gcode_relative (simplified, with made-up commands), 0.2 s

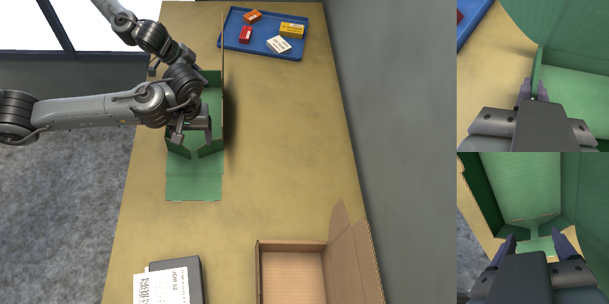R 486 -133 81, 0 -1 -100, 100 3 0, 75. L 495 120 40, 62 2 -79, 3 -100 0, 13. Base. Camera 590 -599 800, -1 51 -86, 100 2 0

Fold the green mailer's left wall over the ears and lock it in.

T1 G91 G1 X0.0 Y0.0 Z0.0 A0.0 B0.0 C0.0 S76.1
T2 G91 G1 X0.0 Y0.0 Z0.4 A0.0 B0.0 C0.0 S6.2
